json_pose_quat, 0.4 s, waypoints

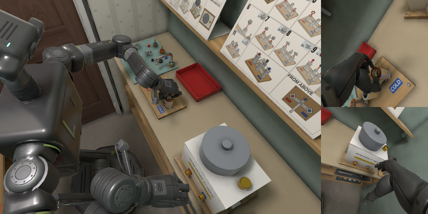R 363 -294 236, 0 0 -100, 100 0 0, 96, tips 15 -12 123, 21 106 124, 4 106 125, -13 107 122, -28 104 102. L 474 156 82, 0 19 -98, -100 -2 0, 20, tips 17 -22 107, 17 -69 108, 6 -44 68, -10 -41 60, -22 -41 54. Base. Camera 347 -406 834, 8 56 -82, 99 -17 -2
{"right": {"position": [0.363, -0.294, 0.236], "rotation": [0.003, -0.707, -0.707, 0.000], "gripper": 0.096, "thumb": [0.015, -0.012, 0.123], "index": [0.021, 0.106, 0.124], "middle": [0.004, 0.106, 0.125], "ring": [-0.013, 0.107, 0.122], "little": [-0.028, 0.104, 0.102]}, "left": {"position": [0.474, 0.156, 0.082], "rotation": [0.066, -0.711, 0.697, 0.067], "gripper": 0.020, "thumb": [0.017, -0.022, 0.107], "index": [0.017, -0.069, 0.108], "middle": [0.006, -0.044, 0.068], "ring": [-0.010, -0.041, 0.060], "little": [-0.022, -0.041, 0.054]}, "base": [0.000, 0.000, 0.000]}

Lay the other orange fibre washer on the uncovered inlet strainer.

{"right": {"position": [0.363, -0.294, 0.237]}, "left": {"position": [0.473, 0.157, 0.078], "rotation": [0.062, -0.711, 0.697, 0.063], "gripper": 0.005, "thumb": [0.016, -0.024, 0.106], "index": [0.017, -0.064, 0.106]}}
